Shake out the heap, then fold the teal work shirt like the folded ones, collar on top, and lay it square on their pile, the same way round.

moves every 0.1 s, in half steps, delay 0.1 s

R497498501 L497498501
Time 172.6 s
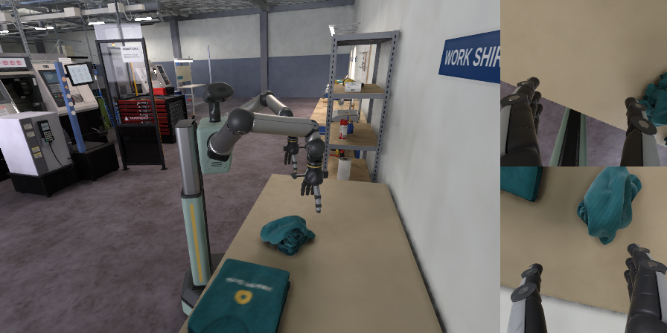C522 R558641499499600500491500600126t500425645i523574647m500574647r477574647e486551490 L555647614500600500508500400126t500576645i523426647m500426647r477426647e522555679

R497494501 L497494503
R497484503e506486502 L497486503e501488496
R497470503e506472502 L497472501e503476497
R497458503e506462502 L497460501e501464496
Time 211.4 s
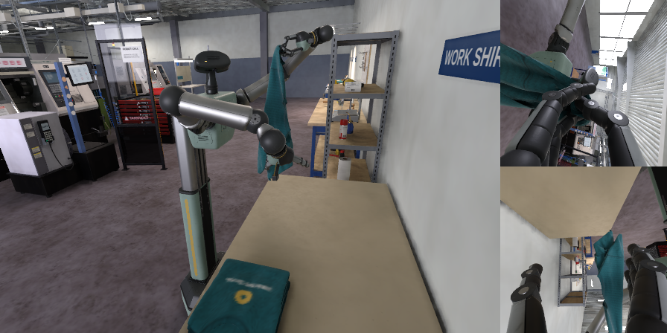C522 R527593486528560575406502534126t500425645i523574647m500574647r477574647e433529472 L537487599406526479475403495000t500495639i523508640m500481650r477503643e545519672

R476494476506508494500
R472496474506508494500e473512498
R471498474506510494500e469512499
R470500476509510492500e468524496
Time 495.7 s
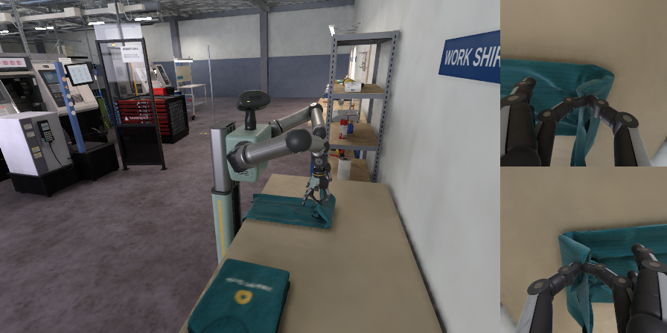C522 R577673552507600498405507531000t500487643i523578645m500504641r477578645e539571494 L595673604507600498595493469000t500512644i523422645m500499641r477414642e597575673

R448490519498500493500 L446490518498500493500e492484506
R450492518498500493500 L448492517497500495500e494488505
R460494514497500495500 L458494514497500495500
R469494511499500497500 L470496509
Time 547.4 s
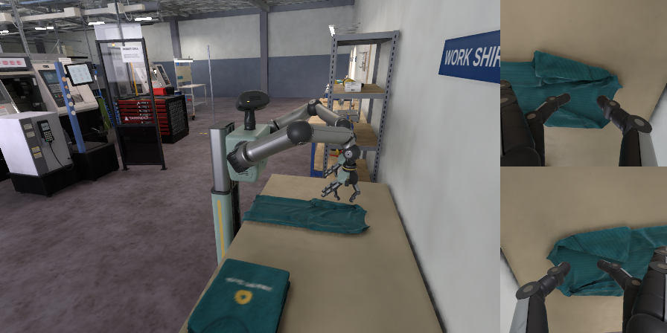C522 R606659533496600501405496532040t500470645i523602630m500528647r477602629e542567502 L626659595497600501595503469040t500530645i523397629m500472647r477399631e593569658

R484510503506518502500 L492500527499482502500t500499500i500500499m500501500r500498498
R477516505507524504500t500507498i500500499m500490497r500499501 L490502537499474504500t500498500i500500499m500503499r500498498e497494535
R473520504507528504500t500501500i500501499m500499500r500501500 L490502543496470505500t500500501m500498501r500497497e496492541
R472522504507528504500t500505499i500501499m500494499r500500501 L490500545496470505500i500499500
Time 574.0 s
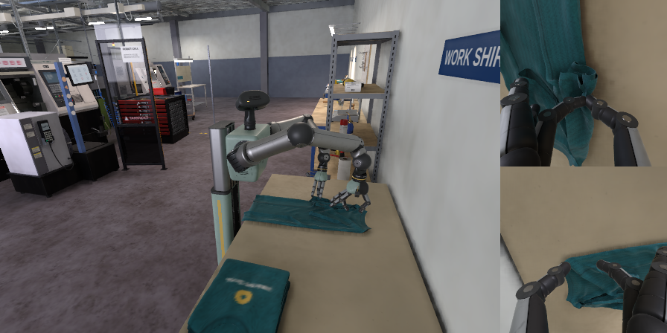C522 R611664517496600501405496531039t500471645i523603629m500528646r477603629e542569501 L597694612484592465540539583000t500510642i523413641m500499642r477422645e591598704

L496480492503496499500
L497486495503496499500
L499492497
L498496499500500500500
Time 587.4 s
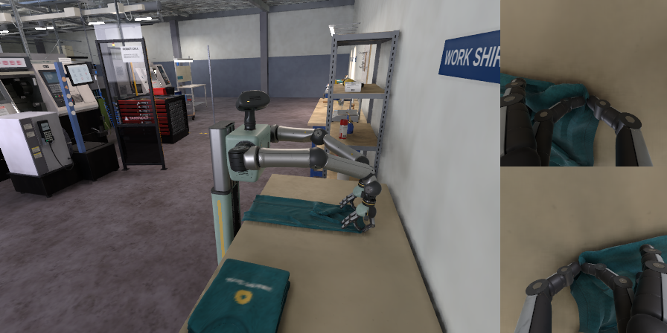C522 R630705533488599503406488531000t500487643i523588640m500504641r477589640e566604529 L645703583489599503594512469001t500514643i523411640m500495641r477413641e594605624

Rt500524487i500495503m500473482r500497502 L490504505t500475487i500504502m500528482r500507504
R491504501t500525487m500472482r500495503 Lt500474486i500503501m500530480
Rt500526485i500500499m500470480r500496502 L492504504t500474485i500503501r500504502
R493504502t500527485i500499500m500470479r500499501 Lt500474485i500504502r500502501
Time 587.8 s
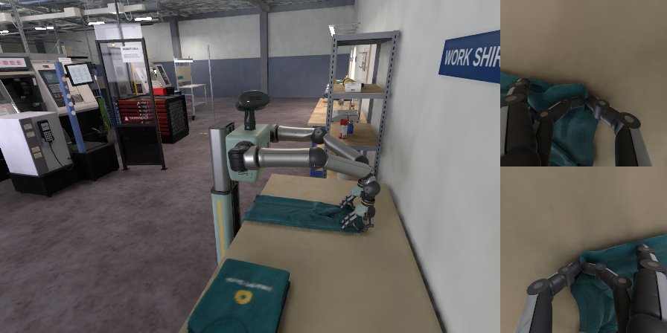C522 R629705534489599503406488531000t500487643i523582644m500504641r477585642e566603528 L645703583489599503594512469000t500513643i523416643m500495641r477420644e594604625

Ri500499500m500469479r500499500 Li500505502
Ri500496502
Rr500501499 Li500503501
Rr500498501
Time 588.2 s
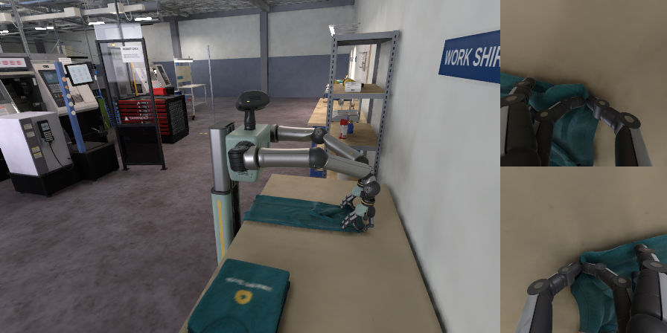C522 R629705534489599503406488531000t500487643i523580644m500504641r477583643e566603528 L644703583489599503594512469000t500513643i523422645m500495641r477420645e594604625

Ri500498501r500497502
Rr500497502
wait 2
R493494502r500501499 L495494503
R491482503 L492484504
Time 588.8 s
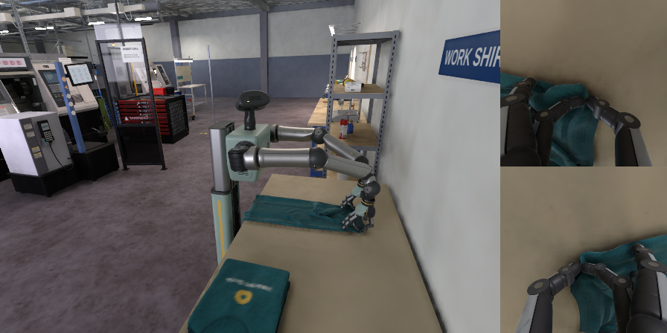C522 R629704534488599503406488531000t500488643i523578645m500504641r477581644e566603528 L644703583489599504594512469000t500513643i523422645m500495641r477420645e594604625

R488464505 L492468504m500531479e499496497
R483452507t500527484r500499500e493474487 L490456505r500501500e497490501
R479448506r500498501 L485452508502500501500e500472506
R475452507502500501500r500497501 L480454510r500501500e503470516
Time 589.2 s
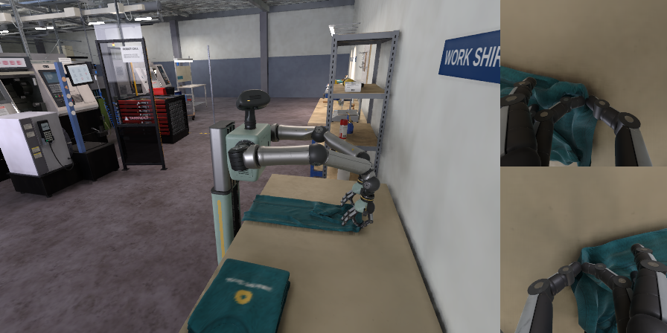C522 R627697535488599503406488531000t500488643i523578645m500504641r477581644e564596523 L643696584488599504594512469000t500513643i523422645m500495641r477422645e595599628

R472452508r500497501 L477454514e505466525
R467458511 L468460515e505460531
R463464511 L464462516
R461466511 L461464517
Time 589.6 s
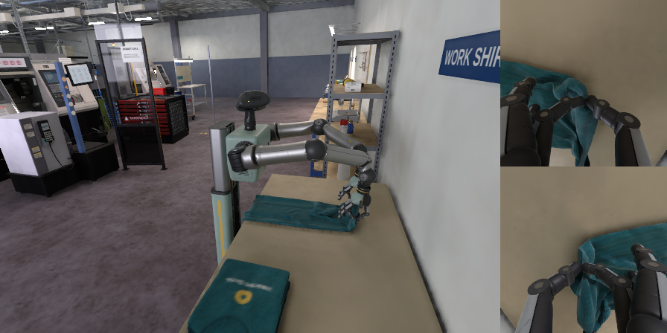C522 R622688536489599504406488531000t500488643i523578645m500504641r477578645e560590518 L639688586489599504594512469000t500513643i523422645m500495641r477422645e596591634

R458472512499500497500 L457470516499500497500
R455474515497500495500 L455474517497500495500
R451476516497500495500 L452476518497500495500
R451478516499500496500 L452478518497500495500
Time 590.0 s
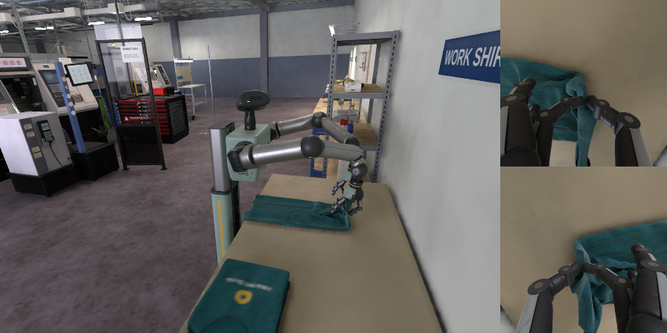C522 R613682539491600503406490531000t500488643i523578645m500504641r477578645e555584509 L630682589491600503594510468000t500513643i523422645m500495641r477422645e598584646

R450484518499500496500 L450482518497500495500
R453488516499500496500 L453486516499500496500
R460492514499500496500 L460490513
R472494510499500497500 L472496510499500497500
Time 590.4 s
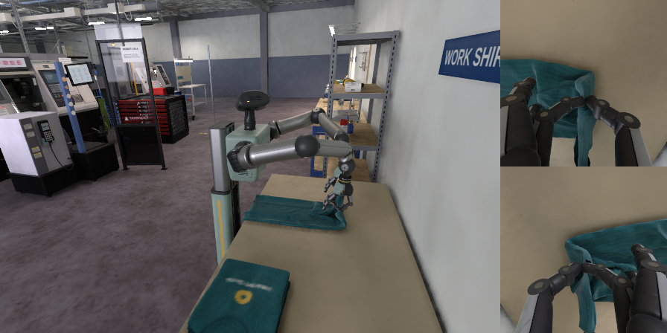C522 R603678542495600502405495531000t500488643i523578645m500504641r477578645e548581501 L620678592495600502595505468000t500513643i523422645m500495641r477422645e598580656

R486496506 L485498508
R495498503
hold
L498500499
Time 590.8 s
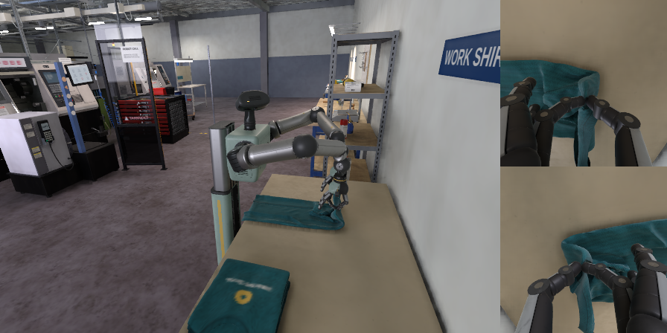C522 R599677543496600501405496531000t500488643i523578645m500504641r477578645e547580499 L616677594497600501595504468000t500513643i523422645m500495641r477422645e598580659

hold
hold
hold
R499500502 L500500500
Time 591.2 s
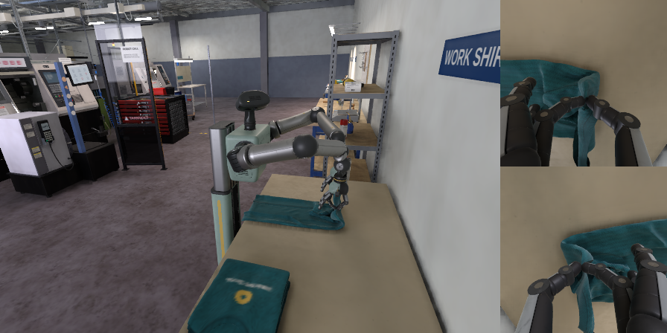C522 R599677543496600502405496531000t500488643i523578645m500504641r477578645e547580499 L616677593496600501595504468000t500513643i523422645m500495641r477422645e598580659

hold
Rm500468478
hold
hold
hold
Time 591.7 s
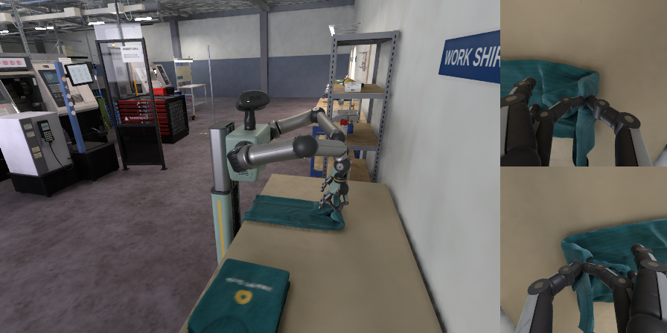C522 R600678543496600502405496531000t500488643i523578645m500504642r477578645e547580499 L616678593496600501595504468000t500513643i523422645m500495641r477422645e598580659

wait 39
R493494502499500497500 L492494504499500497500
R486490504497500495500 L486490506499500496500
R479486508497500491500 L479486508498500493500
R475484511497500491500 L474484510497500491500
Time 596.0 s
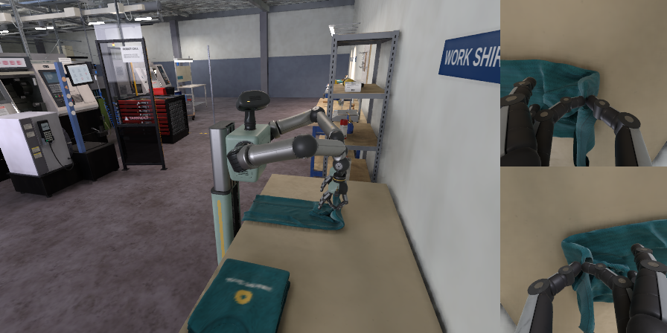C522 R598677544498600501405498531000t500488643i523578645m500504642r477578645e546579498 L615677594498600501595502468000t500513643i523422645m500495641r477422645e598579660

R473484512497500491500 L473482512497500489500e493482521
R474484510497500491500 L475482513497500491500
R479486508497500491500e489486496 L478486510496500492500
R485490508498500493500 L484490505497500495500
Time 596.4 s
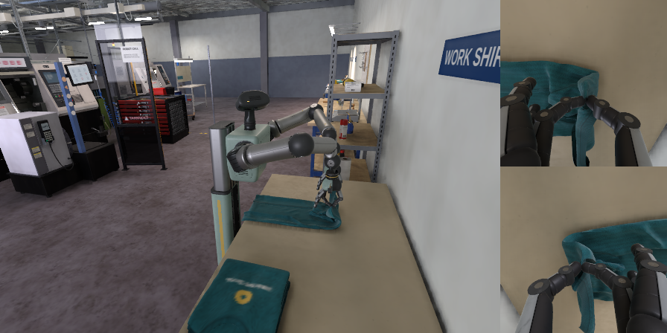C522 R593673546506600498405507531000t500488643i523578645m500504642r477578645e542576495 L610673596506600498595493468000t500513643i523422645m500495641r477422645e596576667

Lm500531480
R496498501
L497498501
hold
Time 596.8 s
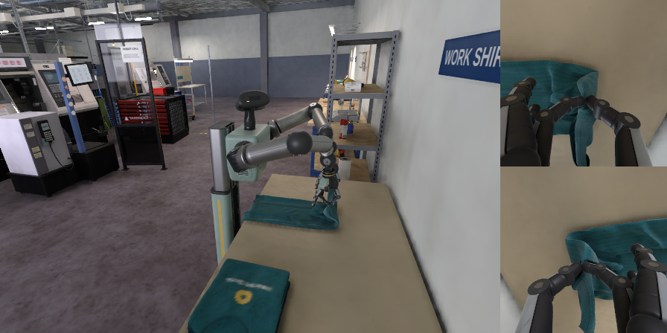C522 R592672546509600497405509531000t500488643i523578645m500504642r477578645e541575495 L608672597508600497595492469000t500513643i523422645m500495641r477422645e596575667

L497498501t500473485m500531479
hold
B497500500
B489500500
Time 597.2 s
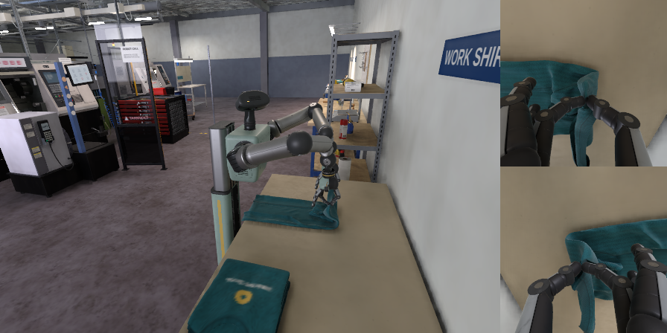C522 R591672546508600497405509531000t500488643i523578645m500504642r477578645e540575495 L608672597507600497595492469000t500513643i523422645m500495641r477422645e595575667

B478500500
B468500500
B458500500
B450500500
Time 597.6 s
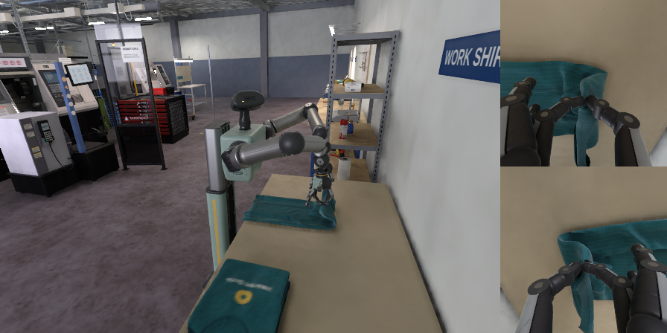C522 R581673549508600497405509531000t500488643i523578645m500504642r477578645e532575497 L598672600507600497595492468000t500513643i523422645m500495641r477422645e587575670

L497498501501500498500 B443500500
Lt500473484 B438500499
Lm500532478 B437500499
B434500500
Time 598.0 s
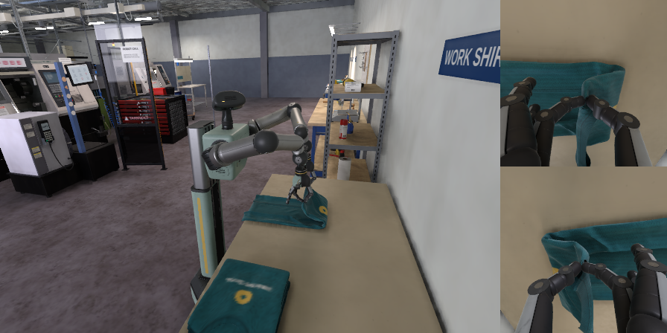C522 R553672558508600497405509531000t500488643i523578645m500504642r477578645e502575506 L570672608508600498594491468000t500513643i523422645m500495641r477422645e557575679

B435500500
R499498502 B437500500
B441500500
B448500499
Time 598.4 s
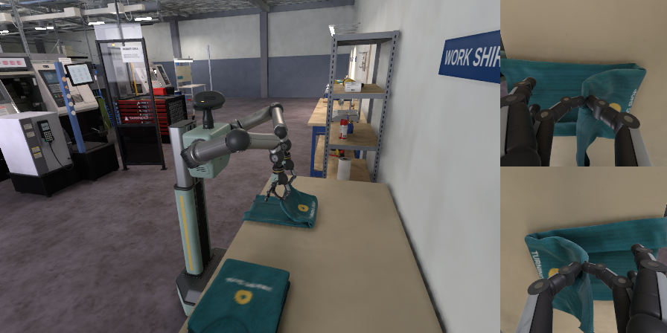C522 R526672566509600497405509531000t500488643i523578645m500504642r477578645e476576515 L543672616508600498594491468000t500513643i523422645m500495642r477422645e531575687

L500500500 B456500499
B465500500
B474500500
B485500500
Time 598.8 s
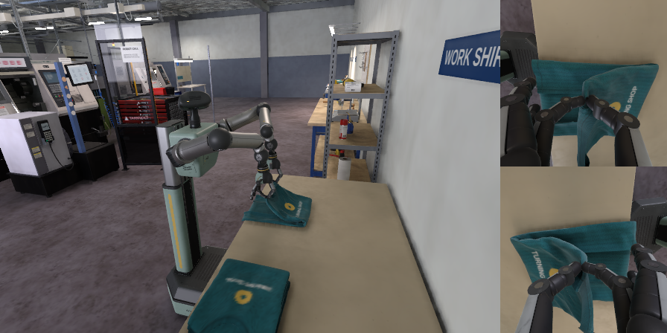C522 R512672570509600497405509531000t500488643i523578645m500504642r477578645e463576519 L528672620508600498594491468000t500513643i523422645m500495642r477422645e518575690

hold
hold
B500500500
hold
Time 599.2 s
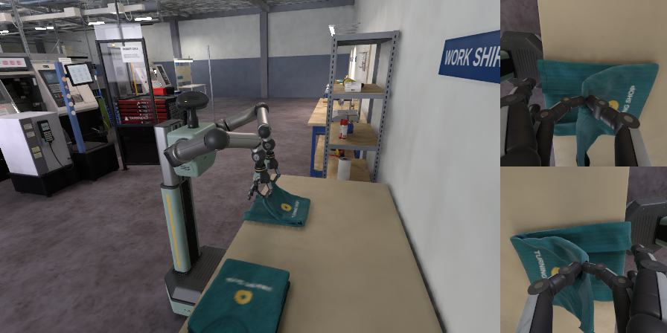C522 R510673571508600497405509531000t500488643i523578645m500504642r477578645e459576520 L527673621508600498594492468000t500513643i523422645m500495642r477422645e514575691

hold
hold
hold
hold
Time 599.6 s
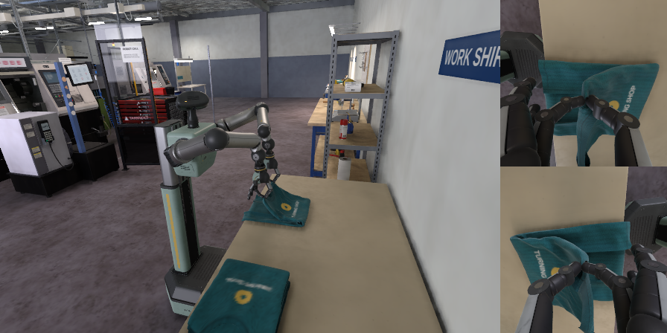C522 R509672571509600497406509531000t500488643i523578645m500504642r477578645e458575520 L526672621508600498594491468000t500513643i523422645m500495642r477422645e514575692

hold
hold
hold
hold
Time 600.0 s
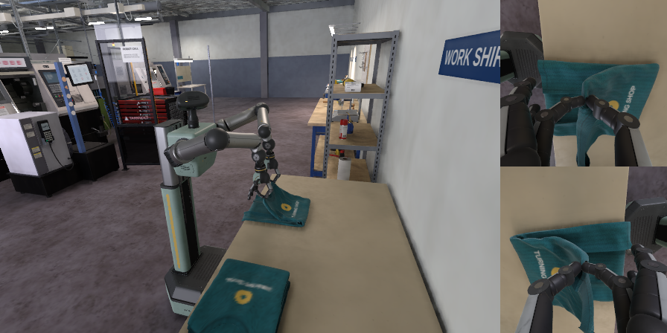C522 R509672571509600497405509531000t500488643i523578645m500504642r477578645e459575520 L526672621508600498594492468000t500513643i523422645m500495642r477422645e514575692

hold
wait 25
R500498500 L500498500 B499500500
R504498499 L504498499 B497500500
R507498498 L507498498 B495500500
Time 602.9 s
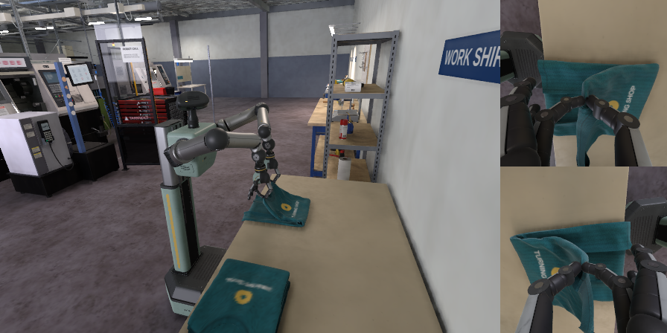C522 R510672571508600497405509531000t500488643i523578645m500504642r477578645e458576520 L526672621508600498594492468000t500513643i523422645m500495642r477422645e513575692

R509498497 L509498497 B493500500
R514498496 L514498496 B491500500
R518498495 L518498495 B489500500
R521498492 L523498495 B488500500
